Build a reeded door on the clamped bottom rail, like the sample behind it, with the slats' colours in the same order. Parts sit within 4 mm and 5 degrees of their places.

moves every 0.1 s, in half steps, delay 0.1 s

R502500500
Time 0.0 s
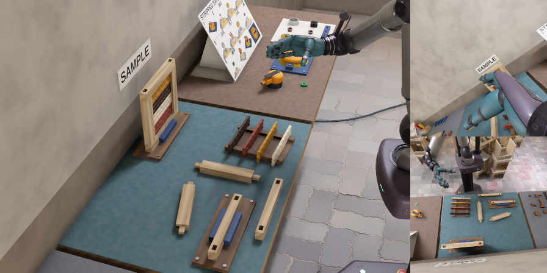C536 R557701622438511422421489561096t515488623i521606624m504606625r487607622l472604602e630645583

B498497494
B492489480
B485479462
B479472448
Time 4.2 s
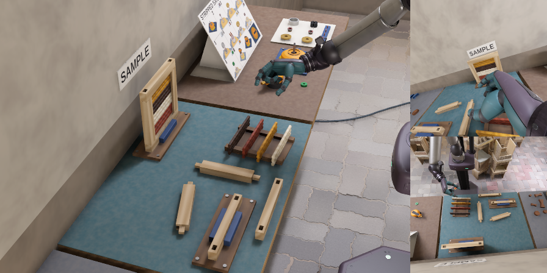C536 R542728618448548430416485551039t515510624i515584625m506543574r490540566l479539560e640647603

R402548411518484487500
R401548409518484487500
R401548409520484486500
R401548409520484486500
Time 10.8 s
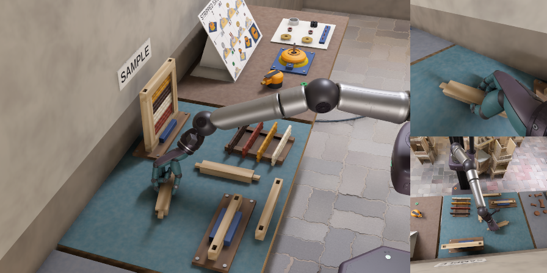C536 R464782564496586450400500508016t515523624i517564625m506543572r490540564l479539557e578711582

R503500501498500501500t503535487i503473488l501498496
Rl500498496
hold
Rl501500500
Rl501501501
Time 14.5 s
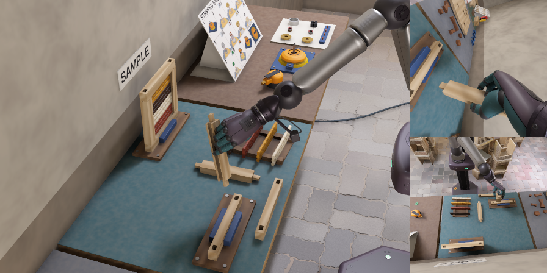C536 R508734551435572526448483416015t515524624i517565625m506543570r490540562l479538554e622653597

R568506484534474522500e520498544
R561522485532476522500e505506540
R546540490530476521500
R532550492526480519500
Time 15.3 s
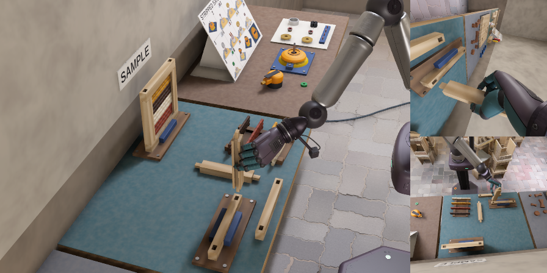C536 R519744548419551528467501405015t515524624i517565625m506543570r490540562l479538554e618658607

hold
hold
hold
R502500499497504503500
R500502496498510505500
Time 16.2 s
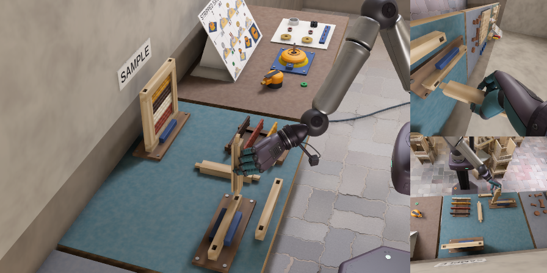C536 R519746548419549532463499407015t515524624i517565625m506543570r490540562l479538554e615659606

R503514501
R503514501
R503514501
R503514501e484514509
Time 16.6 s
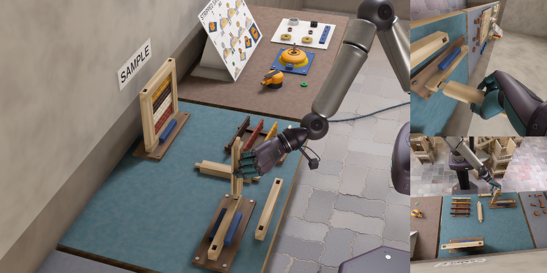C536 R519749548419549532463498407015t515524624i517565625m506543570r490540562l479538554e613661606

R503516501e484516509
R503518501e482518508
R503520501
R503518501
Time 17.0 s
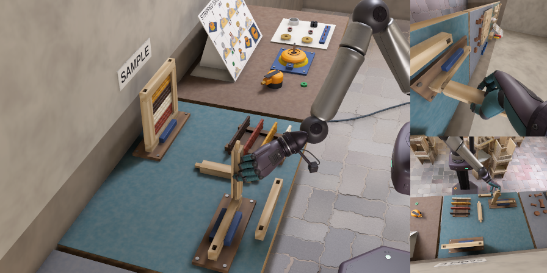C536 R519752548419549532462498407015t515524624i517565625m506543570r490540562l479538554e610664608

R503516501
R503512501
hold
hold
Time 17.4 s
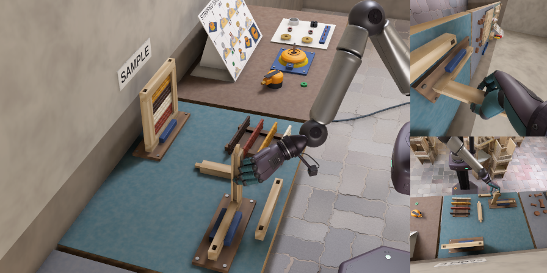C536 R519755548419549532463498407015t515524624i517565625m506543570r490540562l479538554e608665608

hold
Rt501518495i501485495
R503498501t501500500i500499500
Rt500498500i500502500
Rt501496500i501504500
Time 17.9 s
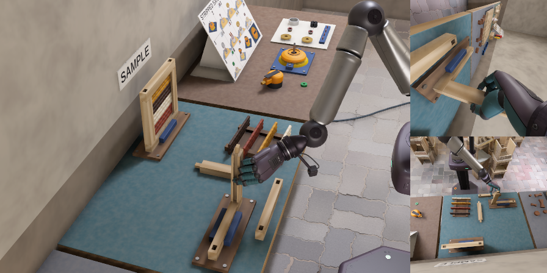C536 R519755548419549532463498407018t515522624i517565625m506543570r490540562l479538554e608666608

Rt500491499i500511500m500500501r500500501l500500501
Rt500485499i499520500m500500502r500500502l500501503
Rt500490500i498515501m500500503
R504496500r500500502l500500502
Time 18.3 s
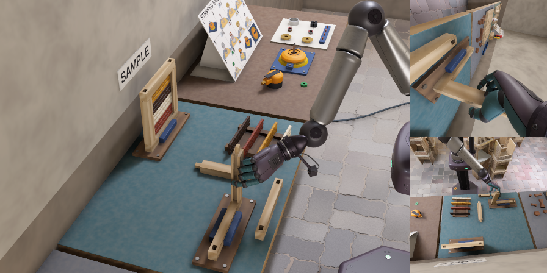C536 R519755548419549532463498407037t515510624i517581625m506543572r490540564l479538556e608665608

R518488496t500500501i499500500m500500502r500500502l500500502
R534478489
R552468483t500501500
R561464479l500501501
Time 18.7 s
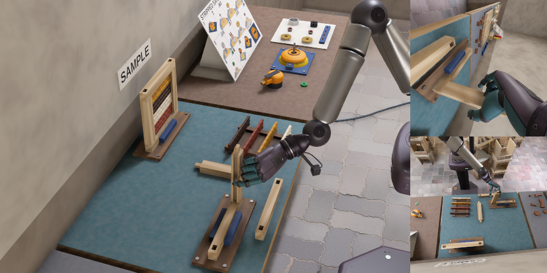C536 R523752546419549532463498407040t515509625i515584625m506543574r490540566l478538559e611662606

R548472484e534470484
Re519486493
hold
hold
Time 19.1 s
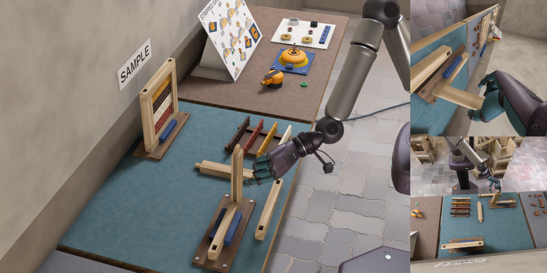C536 R528749544419549532463498407040t515509624i515584625m506543574r490540566l478539559e616659604

hold
Ri500501500
Rt500498500i501504500m500500504
R503498501t500491501i503511501m499502521
Rt500484500i505516500m498522542
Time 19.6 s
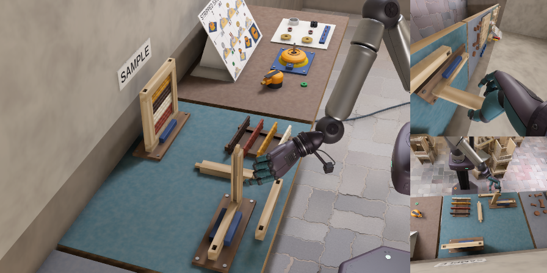C536 R528749544419549532463498407042t515508624i516586625m506543577r490540566l478539559e616659604

Rt500482498i506514499m500555544
Ri506508499m501553528
Ri504506499m502536509
Rm501518500
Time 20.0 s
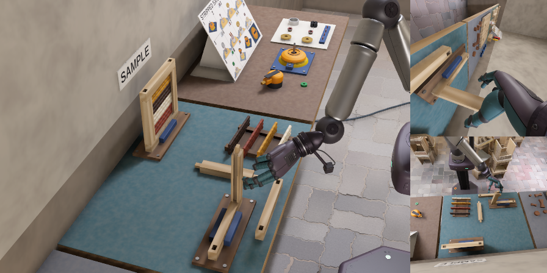C536 R528749544419549532463498407096t515489623i524604625m506597626r490540566l478539559e616658604

hold
Rm500505499
hold
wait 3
R507470506496500491500t500517502i500490501m500489500
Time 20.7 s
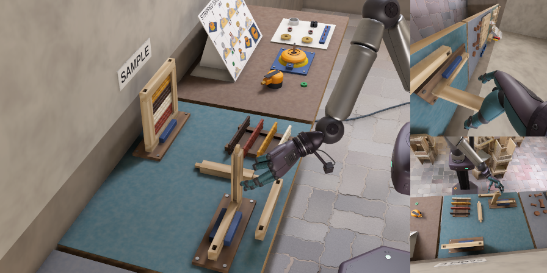C536 R528749544419549532463498407096t515488623i524606624m506606625r490540566l478539559e616658604

R509442514493500481500t500518502i500488501m500488500
R502408528488500470500t500515501i500487500m500488500
R492392539487498462500t500504500i500489500m500488500
R483388543484498461500t500505500i500495500m500490500
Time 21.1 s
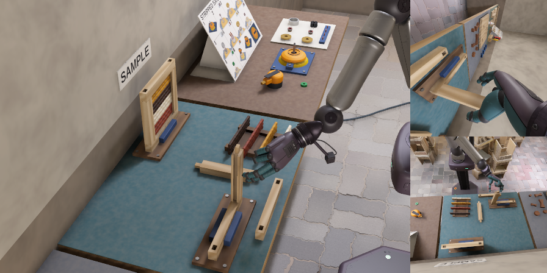C536 R529740547425559530462499407072t515506625i524592625m506593625r490540566l478539559e631649600

R480392542483496464500i500495500m500495500
R478396548484498466500i500499500m500501500
R470402564484498461500t500509499i499495500m500497499r500500499l501500499
R462418586484498457500t500501500i500499500m500498500r500500501l501500500
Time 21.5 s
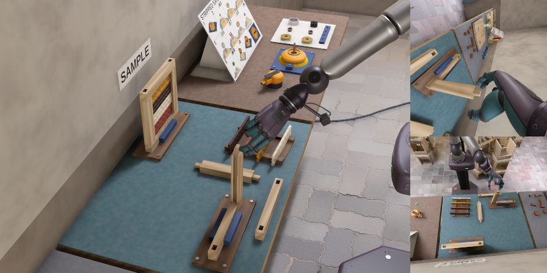C536 R526726552436573524464499407062t515509625i524586625m506586625r490540566l478539559e641645590

R455460602485498454500t500498500i500499500r500500501
R452508606484498452500l500500501
R454554596484498452500
R460586585483498453500r500500499
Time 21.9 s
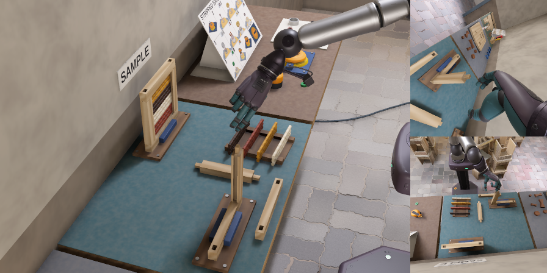C536 R518719568459590515465500406060t515510624i524584625m506584625r490540567l479539560e628649592

R467604571483498453500
R469614563483498453500
R472620555483498453500
R474624549483498453500
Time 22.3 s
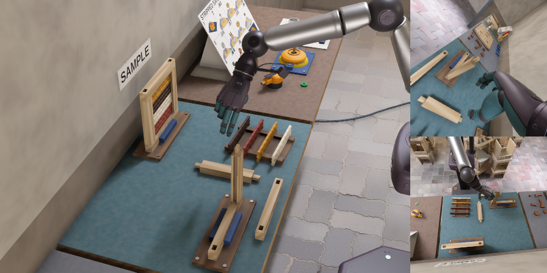C536 R513736579485599506466500406060t515509624i524584625m506584625r490540566l479539560e609663600

R476626544483498455500
R480626538483498455500
R483622530485498458500
R489612523488498464500
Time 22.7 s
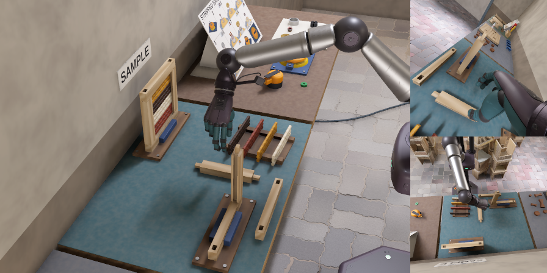C536 R510754585508600497467500406060t515509624i524584625m506584625r490540566l479539560e595678605

R495592513492498477500
R501568506497500488500
hold
R504516500
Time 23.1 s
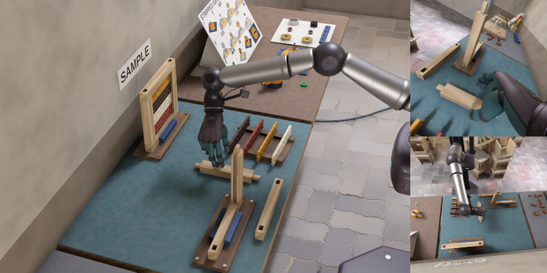C536 R508770588524597492468500405060t515509624i524584625m506584625r490540566l479539560e586697607

hold
hold
hold
R508520498498500501500t500502500i500498500m500498500
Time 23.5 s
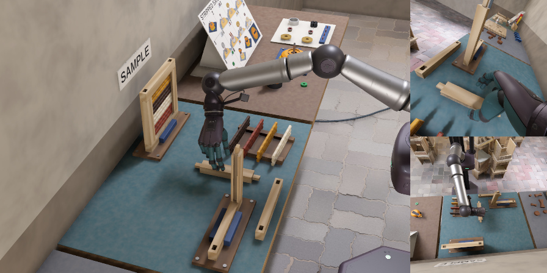C536 R509773588525597492467500405060t515509624i524584625m506584625r490540566l479539560e585698607

R512542497t500505500i500495500m500495500
R516552497m500495500
R514546498t500504500i500495500m500495500
R511532499t500504500i500495500m500495500
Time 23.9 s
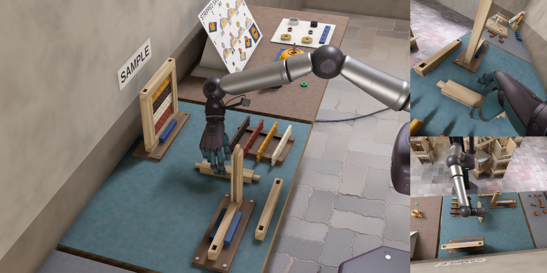C536 R510778587525596491468500405053t515513625i524580625m506580625r490540566l479539560e585699608

R508520498t500504500i500495500m500495500
Rt500504500i500495500m500495500
Rt500504500i500495500m500495500
Rt500504500i500495500m500495500
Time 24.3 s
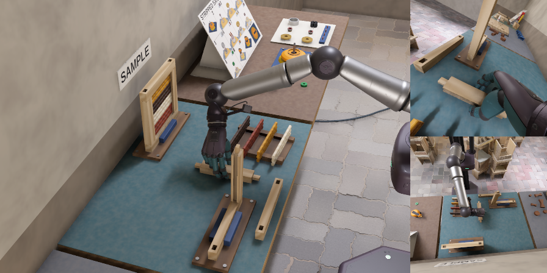C536 R511782587525597491467500405041t515518625i524574625m506574625r490540566l479539560e585700608

Rt500504500i500495500m500495500
Rt500505500i500495500m500495500
Rt500505500i500495500m500495500
Rt500502500i500499500m500499500
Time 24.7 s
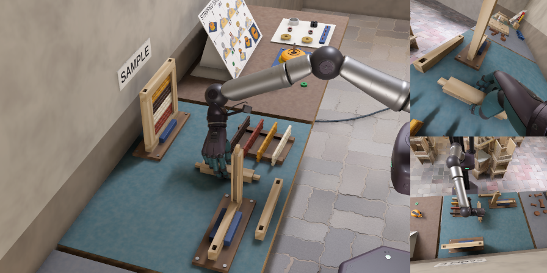C536 R511783587525597491467500405032t515521625i524568626m506568626r490540566l479539560e585700608

Rt501514496i499494498m500494497r500500499l500500499
Rt502527492i498488496m500489495r500500497l500500497
Rt503534488i498483495m499484493l501500497
Rl501499496
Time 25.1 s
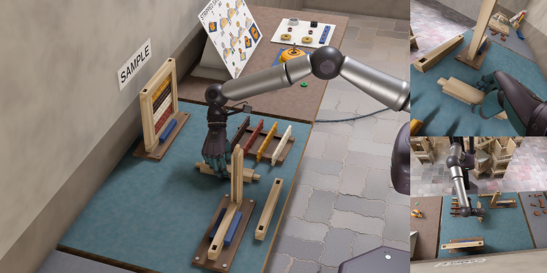C536 R511783587525597491467500405028t515524624i523567625m507568625r490540564l479539558e585700608

Ri498483495m499484493
Ri498483494l501499498
hold
hold
